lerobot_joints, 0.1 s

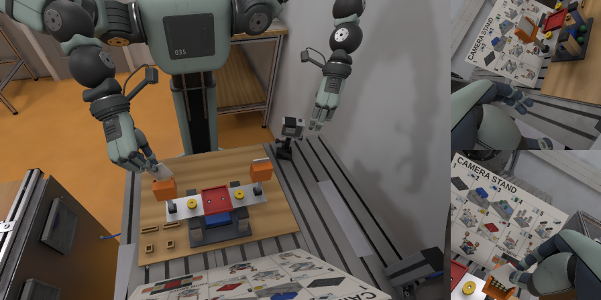R joints 135 38 52 111 43 5 -3, 553 -125 281, 8 38 -92, 99 -13 3, 0, tips 13 33 104, 14 44 105, 5 37 53, -8 36 47. L joints 171 42 -9 126 9 -11 -62, 436 294 225, 0 1 -100, -86 52 0, 44, tips 13 -11 104, 20 -68 105, 5 -68 105, -8 -34 55. Torso joints 745. Base. Camera 844 -40 635, -65 13 -75, 20 98 0
{"right_j1.pos": 135.5, "right_j2.pos": 37.9, "right_j3.pos": 52.1, "right_j4.pos": 110.9, "right_j5.pos": 43.0, "right_j6.pos": 5.2, "right_j7.pos": -2.8, "right_grip.pos": 0, "right_thumb_x.pos": 12.8, "right_thumb_y.pos": 32.8, "right_thumb_z.pos": 104.3, "right_index_x.pos": 13.9, "right_index_y.pos": 43.7, "right_index_z.pos": 105.4, "right_middle_x.pos": 5.2, "right_middle_y.pos": 37.5, "right_middle_z.pos": 53.3, "right_ring_x.pos": -8.3, "right_ring_y.pos": 36.3, "right_ring_z.pos": 46.8, "left_j1.pos": 170.6, "left_j2.pos": 42.4, "left_j3.pos": -8.8, "left_j4.pos": 125.9, "left_j5.pos": 8.8, "left_j6.pos": -11.1, "left_j7.pos": -62.4, "left_grip.pos": 55, "left_thumb_x.pos": 12.7, "left_thumb_y.pos": -10.8, "left_thumb_z.pos": 104.2, "left_index_x.pos": 20.2, "left_index_y.pos": -68.0, "left_index_z.pos": 105.4, "left_middle_x.pos": 5.1, "left_middle_y.pos": -67.6, "left_middle_z.pos": 104.7, "left_ring_x.pos": -8.2, "left_ring_y.pos": -34.1, "left_ring_z.pos": 55.1, "t1.pos": 745.0, "forward.pos": 0.0, "left.pos": 0.0, "turn_left.pos": 0.0}

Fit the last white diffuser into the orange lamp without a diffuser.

{"right_j1.pos": 134.9, "right_j2.pos": 37.6, "right_j3.pos": 51.9, "right_j4.pos": 110.2, "right_j5.pos": 42.6, "right_j6.pos": 5.3, "right_j7.pos": -3.2, "right_grip.pos": 1, "right_thumb_x.pos": 13.8, "right_thumb_y.pos": 44.1, "right_thumb_z.pos": 100.4, "right_index_x.pos": 15.6, "right_index_y.pos": 32.9, "right_index_z.pos": 101.0, "right_middle_x.pos": 5.2, "right_middle_y.pos": 37.5, "right_middle_z.pos": 53.1, "right_ring_x.pos": -8.2, "right_ring_y.pos": 36.3, "right_ring_z.pos": 46.7, "left_j1.pos": 170.6, "left_j2.pos": 42.5, "left_j3.pos": -8.9, "left_j4.pos": 125.9, "left_j5.pos": 8.8, "left_j6.pos": -11.1, "left_j7.pos": -62.4, "left_grip.pos": 55, "left_thumb_x.pos": 13.0, "left_thumb_y.pos": -10.7, "left_thumb_z.pos": 104.2, "left_index_x.pos": 20.1, "left_index_y.pos": -68.2, "left_index_z.pos": 105.4, "left_middle_x.pos": 5.1, "left_middle_y.pos": -67.8, "left_middle_z.pos": 104.7, "left_ring_x.pos": -8.2, "left_ring_y.pos": -34.1, "left_ring_z.pos": 55.2, "t1.pos": 745.0, "forward.pos": 0.0, "left.pos": 0.0, "turn_left.pos": 0.0}
